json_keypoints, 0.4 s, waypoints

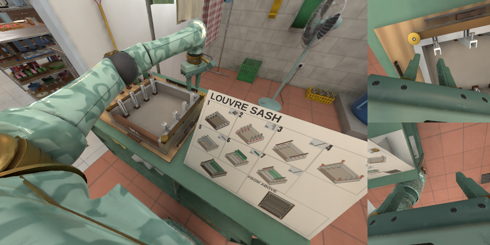R 402 -364 1058, -1 -1 -100, -1 -100 1, 110. L 661 276 908, 1 -1 -100, -90 43 -1, 37. Base. Head 32 49. Camera 189 41 1244, 56 34 -75, 52 -85 0
{"right": {"points": [402.5, -363.0, 1178.0, 402.1, -298.7, 1057.6, 401.2, -428.7, 1058.3]}, "left": {"points": [660.2, 277.0, 1028.2, 635.7, 288.3, 907.9, 686.7, 263.8, 908.6]}, "base": [0.0, 0.0, 0.000], "head": [0.550, 0.851]}

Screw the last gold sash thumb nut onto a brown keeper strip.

{"right": {"points": [401.5, -363.4, 1177.8, 401.6, -298.5, 1057.8, 401.6, -428.5, 1057.8]}, "left": {"points": [607.4, 370.1, 1028.3, 581.6, 360.8, 908.1, 635.7, 377.5, 908.5]}, "base": [0.1, -0.7, 0.000]}
